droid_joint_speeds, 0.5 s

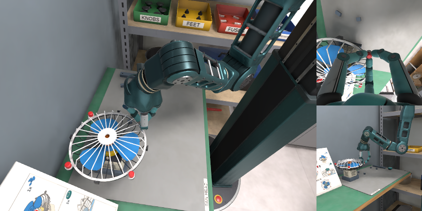R joints -34 1 123 -33 -98 -135, 374 128 142, 0 0 -100, -92 39 0, 12, tips 0 -14 151, 13 7 152, -12 7 151. Torso joints 760. Base. Camera 362 426 578, -6 -63 -77, -100 0 8

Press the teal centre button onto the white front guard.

[0.00, 0.08, 0.12, -0.02, -0.17, -0.10, 0.87, 0.000, -0.004, 0.002, 0.005, 0.002, 0.001, -0.006, 0.003, 0.000, 0.001, 0.000, 0.000, 0.000]
